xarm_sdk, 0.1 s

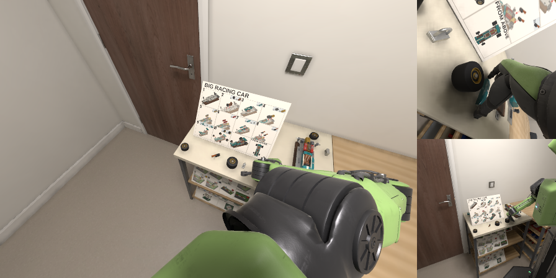R 165 -481 13, -44 -24 -86, 48 -88 0, 62, tips 15 -6 125, 15 99 125, 6 43 74, -10 40 66. Base. Head -38 52. Camera 109 -46 692, 49 -38 -79, -61 -79 0
arm.set_servo_cartesian([164.7, -480.9, 13.4, 180.0, 30.2, 28.6])
arm.set_gripper_position(552)
arm.move_thumb(14.7, -6.0, 124.6)
arm.move_index(14.6, 99.3, 125.3)
arm.move_middle(6.2, 43.4, 74.0)
arm.move_ring(-9.8, 40.1, 65.9)
base.move(0.0, 0.0, 0.0)
head.move(-37.9, 52.1)

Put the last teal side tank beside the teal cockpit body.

arm.set_servo_cartesian([165.0, -480.6, 10.8, 179.8, 30.3, 28.6])
arm.set_gripper_position(550)
arm.move_thumb(14.7, -5.9, 124.6)
arm.move_index(14.6, 99.3, 125.4)
arm.move_middle(6.2, 43.5, 73.5)
arm.move_ring(-9.8, 39.9, 65.2)
